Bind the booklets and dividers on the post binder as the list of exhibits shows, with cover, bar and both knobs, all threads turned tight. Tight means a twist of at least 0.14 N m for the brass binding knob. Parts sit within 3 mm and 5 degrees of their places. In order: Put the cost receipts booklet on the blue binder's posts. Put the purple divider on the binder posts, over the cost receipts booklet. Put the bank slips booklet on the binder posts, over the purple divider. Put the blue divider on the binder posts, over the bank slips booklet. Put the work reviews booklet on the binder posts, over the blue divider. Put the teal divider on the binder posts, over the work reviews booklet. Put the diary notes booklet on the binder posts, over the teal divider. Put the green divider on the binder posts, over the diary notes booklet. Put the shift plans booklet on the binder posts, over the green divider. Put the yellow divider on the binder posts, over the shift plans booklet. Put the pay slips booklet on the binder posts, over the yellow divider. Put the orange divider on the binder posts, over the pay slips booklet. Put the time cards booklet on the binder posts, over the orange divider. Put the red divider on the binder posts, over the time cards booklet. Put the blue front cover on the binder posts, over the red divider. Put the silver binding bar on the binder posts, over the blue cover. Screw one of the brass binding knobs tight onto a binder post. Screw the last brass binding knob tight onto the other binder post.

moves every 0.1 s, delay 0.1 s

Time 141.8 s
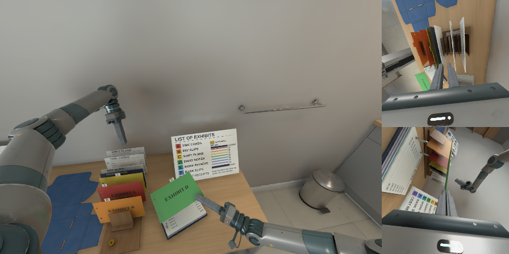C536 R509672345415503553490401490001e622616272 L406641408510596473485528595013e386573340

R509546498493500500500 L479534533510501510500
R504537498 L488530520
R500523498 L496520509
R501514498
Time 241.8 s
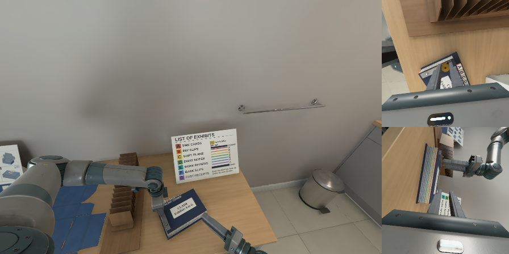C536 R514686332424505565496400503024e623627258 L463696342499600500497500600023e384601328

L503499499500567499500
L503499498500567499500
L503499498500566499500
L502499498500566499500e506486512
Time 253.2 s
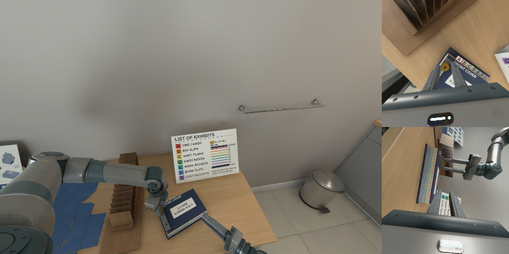C536 R514686332424505565496400503024e622627258 L464695342500600500509500600034e384600328

L500499498500434500500
L500499498500435500500
L500499499500435500500e500513491
L500499499500435500500
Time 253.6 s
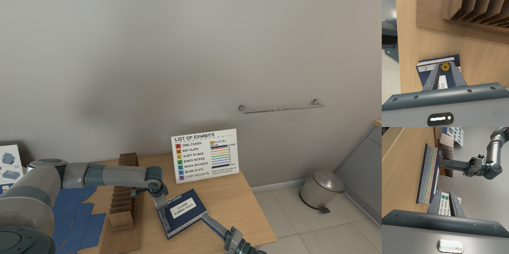C536 R514686332424505565496400503024e622627258 L463695342500600500436500577034e383605324

L500499499500434501500
L500499499500434501500
L501499499500434500500
L500499499501434500500e501514489
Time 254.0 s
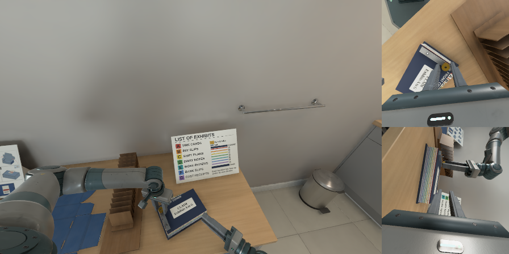C536 R514686332424505565496400503024e622627258 L463695342500600499400500510034e383610321

L500500499501434500500
L501499499500434500500
L501499498500438500500
L500499499500456500500
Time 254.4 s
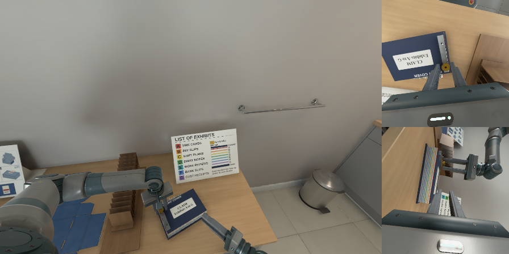C536 R514686332424505565496400503024e622627258 L464695342500600500423500436034e384616316

hold
hold
L501499499500499500483
hold
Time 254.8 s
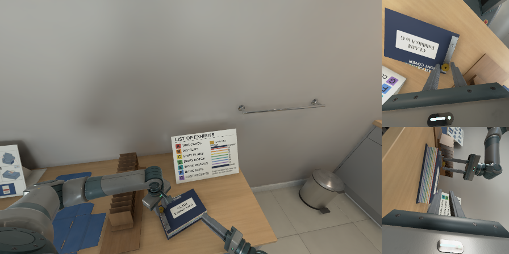C536 R514686332424505565496400503024e622627258 L463695342500600500445500417024e384617315

hold
hold
L501499499501504500500
L501499499501523500500e500492508
L501499499500545500500
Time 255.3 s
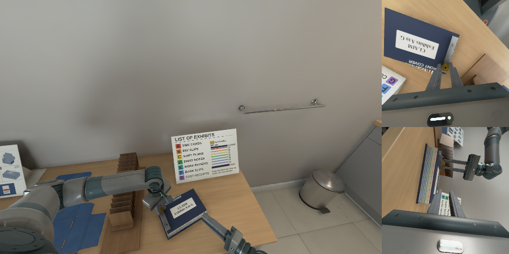C536 R514686332424505565496400503024e622627258 L463695342500600500442500418023e384617315

L501499499500561500500
L501499499500567500500
L501499499500569500500
L501499499500569500500
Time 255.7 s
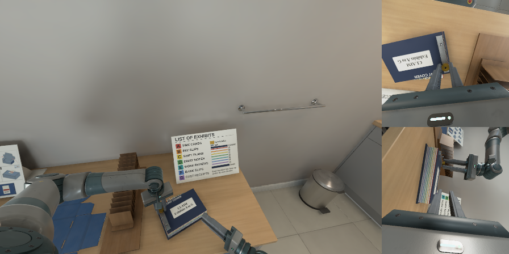C536 R514686332424505565496400503024e623627258 L463695342500600500404500474023e384611320

L501499499500569500500e501483515
L501499499500569500500
L501499499500569500500
L502499499500569500500
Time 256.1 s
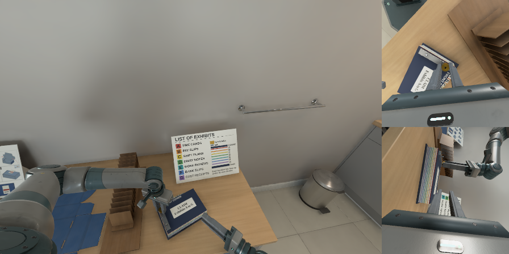C536 R514686332424505565496400503024e623627258 L463695342500600500415500553023e384605324

L502499499500569500500
L502499499500569500500
L502499499500569499500
L502499499500570500500e504485512
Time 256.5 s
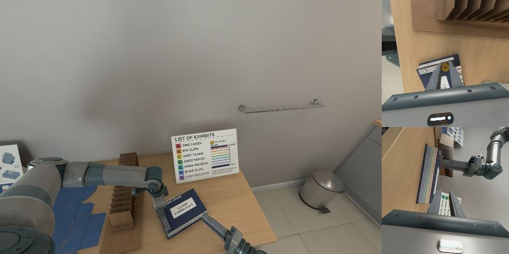C536 R514686332424505565496400503024e623627258 L463695342499600500480500598023e384601328

L502499499500570500500
L502499499500569500500
L502498498500569500500
L502498498500569500500
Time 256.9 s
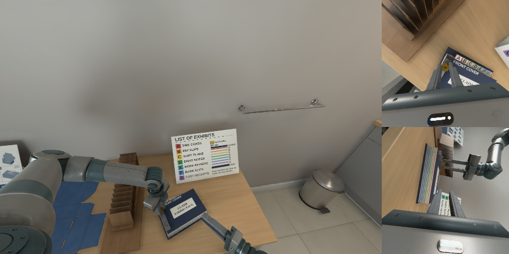C536 R514686332424505565496400503024e622627258 L463696342500600500558500581023e386597331

L502498498500570500500
L501498499500570500504e506485512
L501498500500570500500
L501499500500565500500
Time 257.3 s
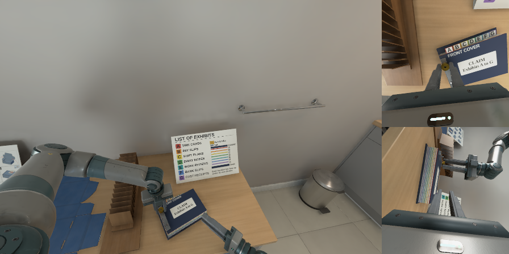C536 R514686332424505565496400503024e623627258 L463695342500600500600500501024e387592335

L501499500500546500500
hold
hold
L501499498500502500500
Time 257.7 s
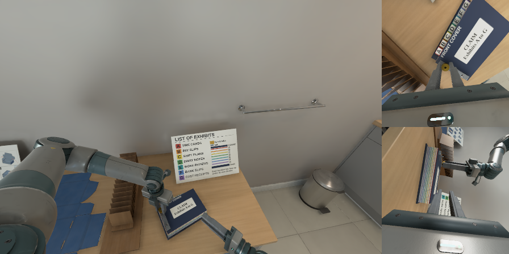C536 R514686332424505565496400503024e622627258 L463695342500600500593500463025e388590336

hold
hold
hold
L501499498500500500510
L501499498500500500509
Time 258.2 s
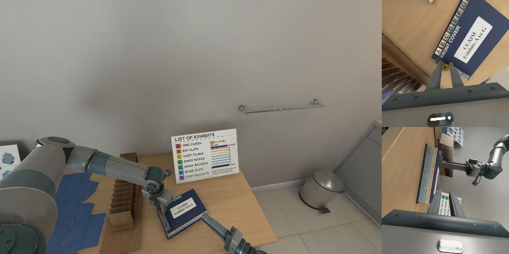C536 R514686332424505565496400503024e623627258 L463695342500600500593500462025e388590336

hold
hold
L500492499
L500482499500499500500
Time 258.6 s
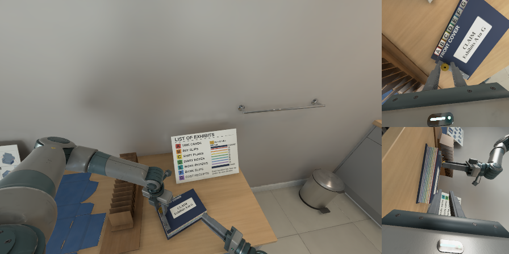C536 R514686332424505565496400503024e622627258 L463695342500600500592500462034e388589336

L498468501500495500508
L493456502500490500500
L486456504500485500500
L479464506500481500500
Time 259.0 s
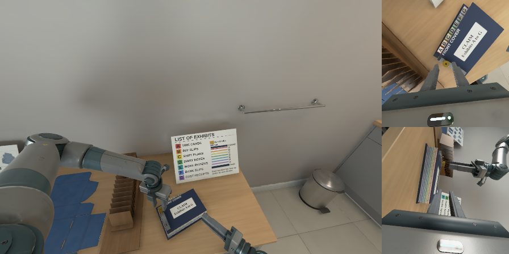C536 R514686331424505565496400503024e622627258 L461682343500600501596500471042e383583335

L474476507499478500500
L472481509499476500500
L472483509500475500500
L472483509500475500500
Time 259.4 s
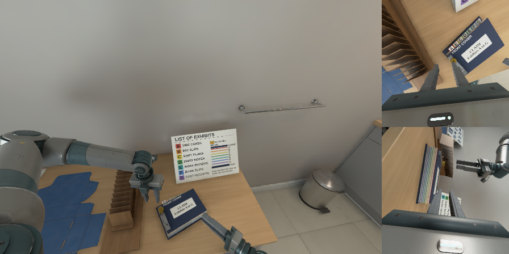C536 R514686332424505565496400503024e623627258 L452675346501600500600499498042e374577330

L472483508500476501500
L473482509500476500500
L473483509500476500500
L472485509500476500500
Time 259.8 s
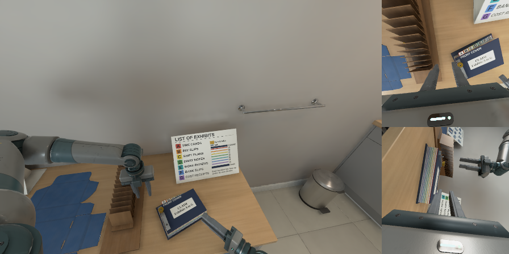C536 R514686332424505565496400503024e623627258 L443669350501600500596499527042e367573323

L472487508500476501500
L472489507500476501500
L472492507500476500500
L472494507500476500500
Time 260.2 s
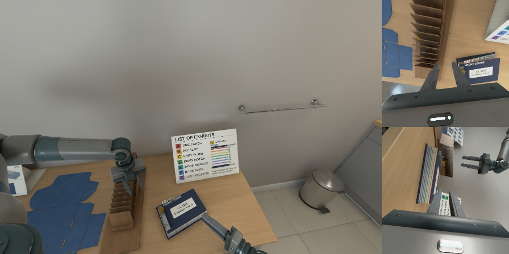C536 R514686332424505565496400503024e623627258 L433666353500600500585500553042e361569317

L472496506500476500500
L472497506500476501500
L471498506500476501500
L472498506500476500500
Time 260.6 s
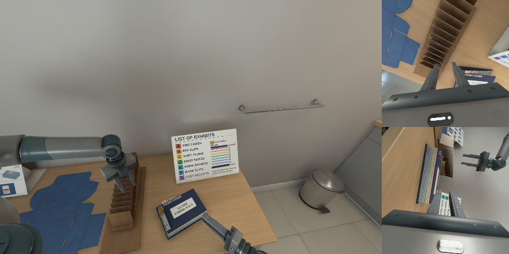C536 R514686332424505565496400503024e623627258 L423665355500600500566500575042e357566312

L471497507501476500500
L472497506501476500500
L471497506500476501500
L472497506500476500500
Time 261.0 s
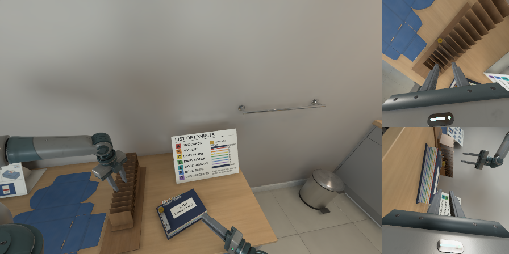C536 R514686332424505565496400503024e623627258 L413664358500600500541500591042e354563306

L471497507500476500500
L472497507500476500500
L471497506500476501500
L472497506500476501500
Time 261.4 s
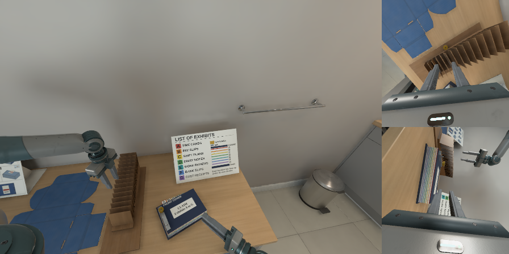C536 R514686332424505565496400503024e623627258 L403664361500600500513500599042e351561302

L473503506501477500500
L474515506501478500500
L480532504500482500500
L489550502500489500500
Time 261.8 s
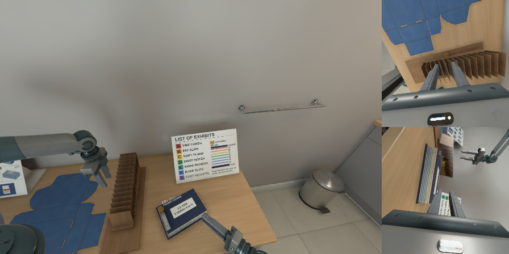C536 R514686332424505565496400503024e623627259 L394668363500600500487500599042e351561301

L497560501e515520525
L501564500e517524525
L502556500501500501500e517524523
L502544498e515521519
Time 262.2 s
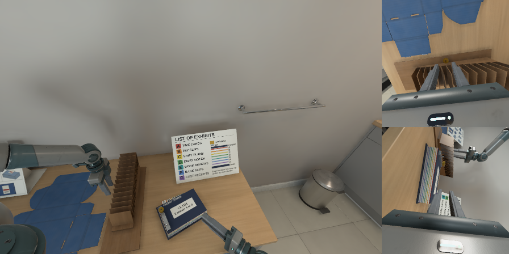C536 R514686332424505565496400503024e623627258 L393692363500600499483501599042e356569308

L501528498e510514512
L501513499
L501504499
hold
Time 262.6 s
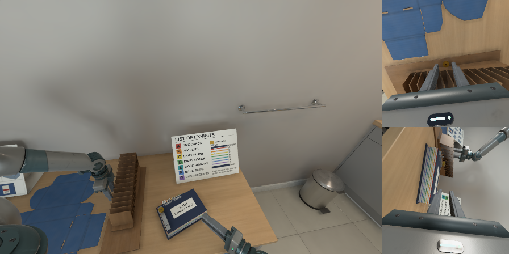C536 R514686332424505565496400503024e623627258 L394697363500600500483500599042e358572311

hold
L502506500
L504514500
L505521500
L505523500
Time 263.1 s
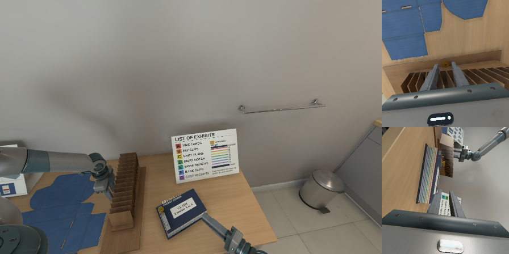C536 R514686332424505565496400503024e623627258 L394700364500600500483500599042e360574313

L503522500
L502518499
L501511499
hold
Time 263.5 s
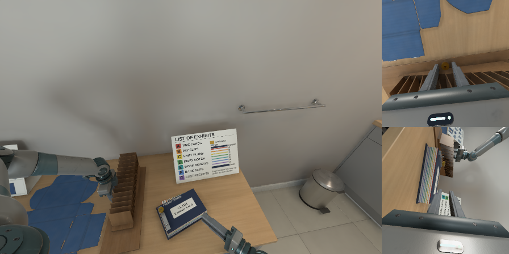C536 R514686332424505565496400503024e623627258 L395708364500600500483500599042e362578316

L500500499
L501499499500500500475
hold
L501499499
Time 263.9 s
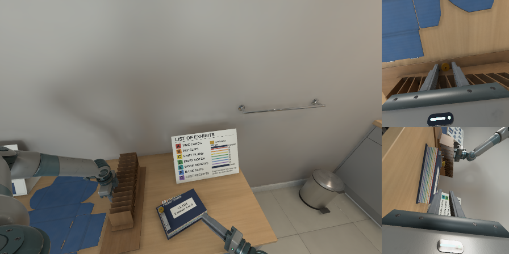C536 R514686332424505565496400503024e623627258 L395709364500600500483500599028e363579316

hold
L500497499
L500487499
L500475499
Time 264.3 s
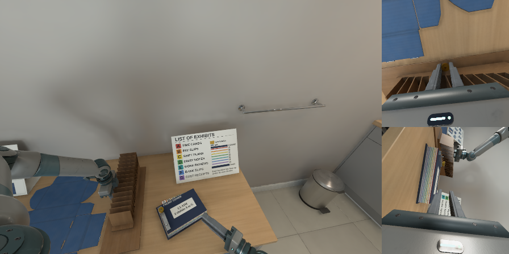C536 R514686332424505565496400503024e623627258 L395708364500600500483500599025e362578315

L500457499
L499444498
L499434498
L499431498
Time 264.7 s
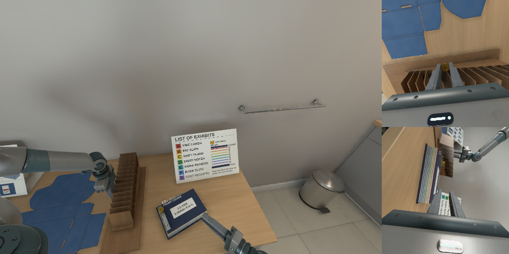C536 R514686332424505565496400503024e623627258 L395691364500600500483500599025e356570310

L500430498
L502432497500498500500
L509445493500491500500
L517461490500484500500
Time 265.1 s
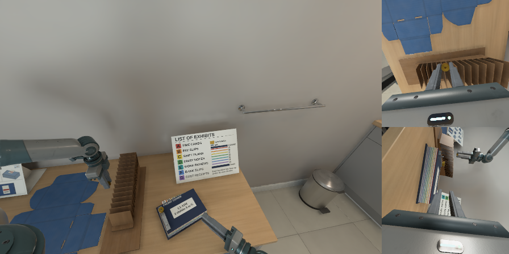C536 R514686332424505565496400503024e623627258 L395669363500600501480499598025e351561302

L524480488499479500500
L526491488499477500500
L527498488499476499500
L526500487500476499500
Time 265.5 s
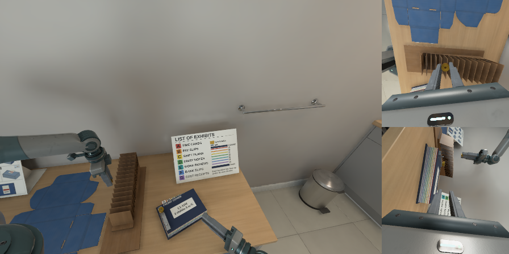C536 R514686332424505565496400503024e623627258 L404664359500600500452500588025e351561302

L526501487500476499500
L527500486500476500500
L527500487500476500500
L527500487500476500500
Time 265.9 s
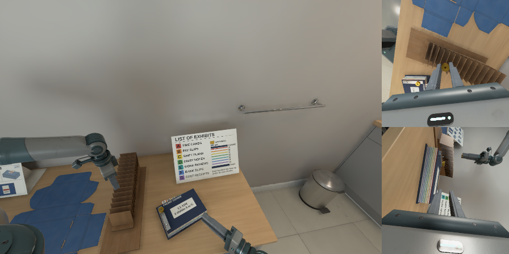C536 R514686332424505565496400503024e623627258 L412664356500600500431500573025e353563305

L526500488500477500500e507503513
L526500487500477500500
L526500488500476500500
L527501486499476499500
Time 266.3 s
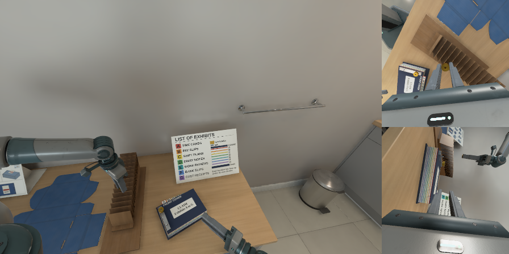C536 R514686332424505565496400503024e623627258 L421665352500600500414499551025e355564309

L527501487499476499500
L526500487500476500500
L526500487500476500500
L526501487500476500500
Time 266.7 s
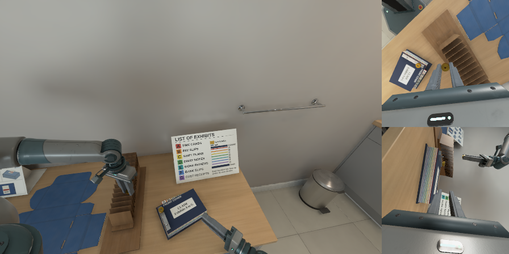C536 R514686332424505565496400503024e623627258 L430666348500600500403500524025e358567313

L526502487500476500500
L526504487500476500500
L527506486500477500500
L526508486500477500500
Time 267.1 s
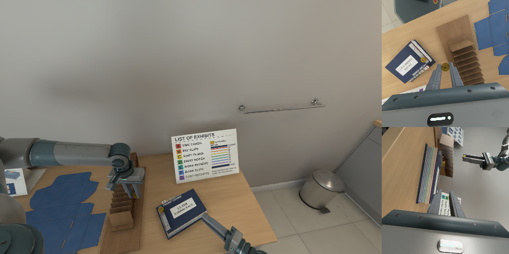C536 R514686332424505565496400503024e623627258 L440668343500600500400500492025e363571319

L526510485500476500500
L526510486500476500500
L526511486500476500500
L526511487500476500500
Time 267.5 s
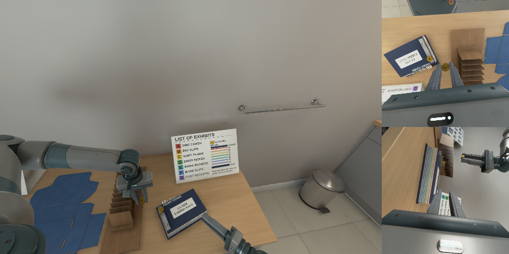C536 R514686332424505565496400503024e623627258 L447671339500600500405499468025e369577324

L526512486500476500500e520518515
L526512486500476499500e521518514
L525511486500477500500
L525511486500476500500
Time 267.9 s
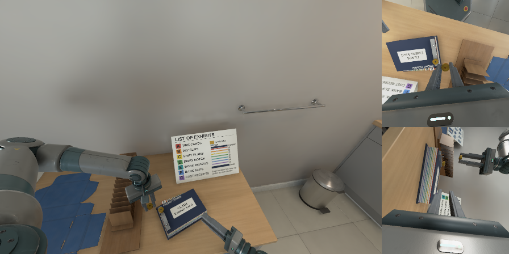C536 R514686332424505565496400503024e623627258 L457676335500600499420499439025e375584328

L526511486500476500500
L526512486501476500500
L525516486501477500500
L522520488501479500500
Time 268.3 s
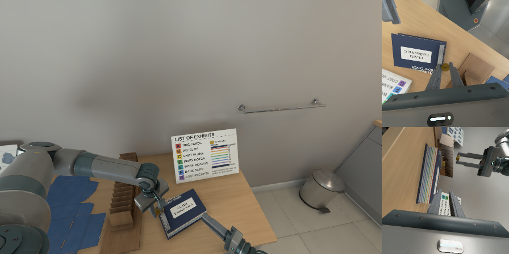C536 R514686332424505565496400503024e623627258 L466681330500600500441500419025e383592331

L515524491500484500500
L508524495500490500500
L503519498
L501513498
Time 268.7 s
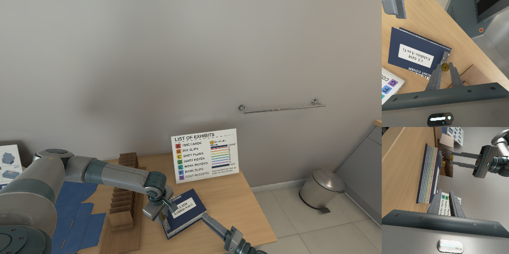C536 R514686332424505565496400503024e622627258 L468688329499600499451499413025e387599331

L501506499
L500503498
hold
L500500499
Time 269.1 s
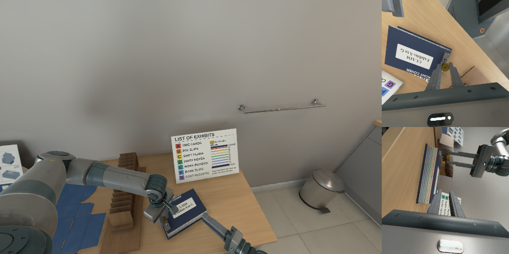C536 R514686332424505565496400503024e623627258 L469690329500600500451500413025e387600331

hold
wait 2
L505499496e505500503
L510500493501499499500e509503504
L511501492
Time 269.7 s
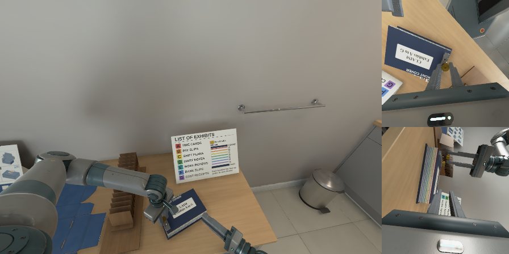C536 R514686332424505565496400503024e622627258 L470691328500600500451500413025e388601331

L509502494
L504502497500500500500
L502504498
L500504498
